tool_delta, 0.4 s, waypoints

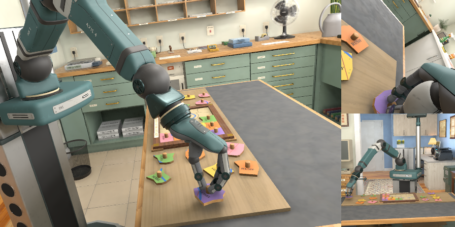R 36 323 455, -10 97 -21, 91 0 -41, 4, tips 15 37 124, 24 55 126, 6 57 125. Camera 377, -4 34 94, 99 12 0

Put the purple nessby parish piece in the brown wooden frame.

R520470465503518522496t500505499i500498499m500498499
